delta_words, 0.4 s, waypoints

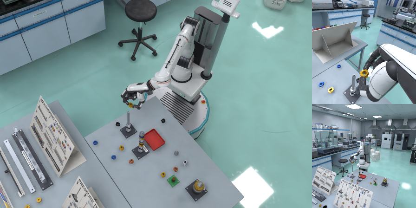R -41 1537 972, -21 90 -38, -88 0 47, 12, tips 25 43 154, 25 88 157, 9 64 89, -14 60 80, -31 60 72. Base. Camera 1805, 6 84 54, 100 -8 0

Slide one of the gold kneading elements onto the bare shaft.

R down 1 near 10 cw 3 tipright 1 close 12t501507498i501492497m500500500r500500500l500500500 B500500500
